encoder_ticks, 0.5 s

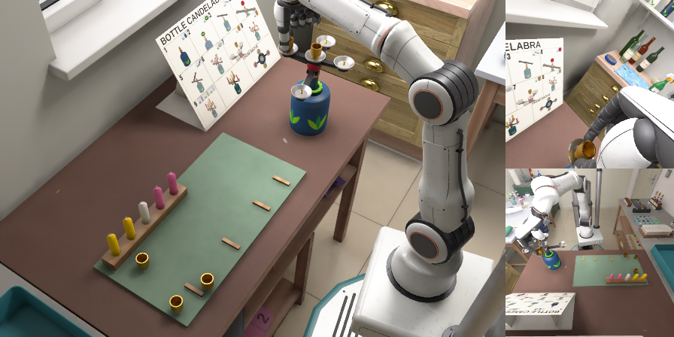R joints 25 10 77 -59 90 37, 552 -345 1059, 1 0 -100, 9 -100 0, 16, tips 21 39 177, 22 90 178, 9 63 100, -14 59 89, -31 58 80. Torso joints 321. Camera 188 834 1934, 24 -62 -75, -93 -37 1
2335,2156,2919,1382,3069,2465,16,21,39,177,22,90,178,9,63,100,-14,59,89,-31,58,80,321

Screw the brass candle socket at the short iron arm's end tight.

2335,2157,2918,1381,3070,2465,0,4,52,176,40,78,177,9,63,100,-14,59,89,-30,58,80,321
